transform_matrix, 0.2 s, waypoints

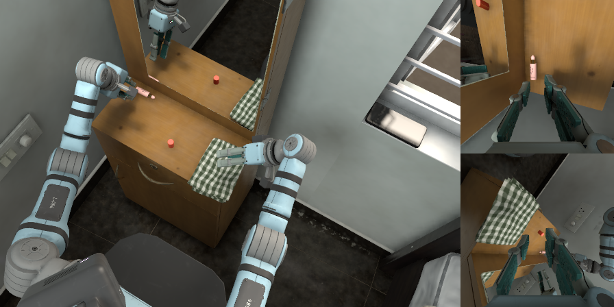R 517 35 136, -18 69 -71, -59 50 63, 30. L 577 412 91, 43 1 -90, -90 -3 -43, 26. Camera 72 -158 1226, 38 16 -91, 50 -87 5
right matrix: -0.786 -0.593 -0.175 0.517 -0.529 0.498 0.687 0.035 -0.320 0.633 -0.705 0.136; gripper: 0.030
left matrix: 0.027 -0.905 0.425 0.577 -1.000 -0.026 0.008 0.412 0.004 -0.426 -0.905 0.091; gripper: 0.026

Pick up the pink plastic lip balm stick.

right matrix: -0.787 -0.593 -0.172 0.517 -0.527 0.499 0.688 0.035 -0.322 0.632 -0.705 0.135
left matrix: 0.027 -0.905 0.425 0.576 -1.000 -0.026 0.008 0.412 0.004 -0.425 -0.905 0.090
